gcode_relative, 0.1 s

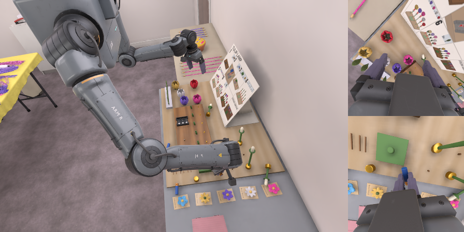R 420 -308 62, -2 21 -98, 92 38 6, 13. L 423 279 215, 17 1 -99, 61 -78 10, 94. Base. Camera 293 -759 928, -4 69 -72, 99 -8 -13

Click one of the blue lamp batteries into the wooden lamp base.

T1 G91 G1 X-10.6 Y23.6 Z7.7 A-1.0 B1.0 C-1.7 S0.0
